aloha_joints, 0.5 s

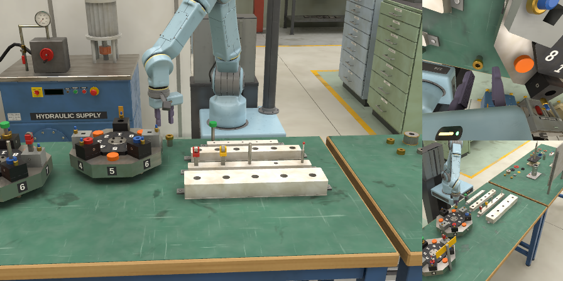R joints 9 22 -35 121 5 49 82, 383 -247 104, 1 -1 -100, 50 -87 1, 34. Torso joints 482. Base. Camera 1800 -152 655, -91 5 -40, 5 100 0
[0.157, 0.376, -0.608, 2.110, 0.092, 0.856, 1.426, 0.47, 0.482, 0.000, 0.000, 0.000]

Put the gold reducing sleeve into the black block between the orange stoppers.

[0.169, 0.353, -0.603, 2.235, 0.146, 0.732, 1.408, 0.47, 0.482, 0.000, 0.000, 0.000]
